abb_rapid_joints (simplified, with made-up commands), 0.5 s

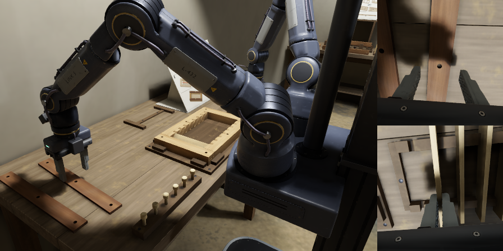R joints 6 21 -32 128 -13 23 -23, 295 -368 873, 0 0 -100, 0 -100 0, 6. L joints 22 44 0 80 -24 50 -11, 519 402 866, 0 0 -100, -6 -100 0, 60. Torso joints 540. Base. Camera -97 773 1338, 48 -76 -44, -84 -55 2
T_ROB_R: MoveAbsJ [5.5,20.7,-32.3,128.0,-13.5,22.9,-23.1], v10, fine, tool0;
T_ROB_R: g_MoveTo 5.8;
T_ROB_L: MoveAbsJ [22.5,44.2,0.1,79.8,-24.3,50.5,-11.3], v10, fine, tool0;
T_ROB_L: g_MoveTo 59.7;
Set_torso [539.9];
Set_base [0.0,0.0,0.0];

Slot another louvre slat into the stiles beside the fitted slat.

T_ROB_R: MoveAbsJ [-2.2,12.9,-28.5,130.0,-7.6,34.0,-19.3], v200, fine, tool0;
T_ROB_R: g_MoveTo 0.0;
T_ROB_L: MoveAbsJ [22.5,44.2,0.1,79.7,-24.3,50.5,-11.3], v10, fine, tool0;
Set_base [0.0,0.1,0.0];
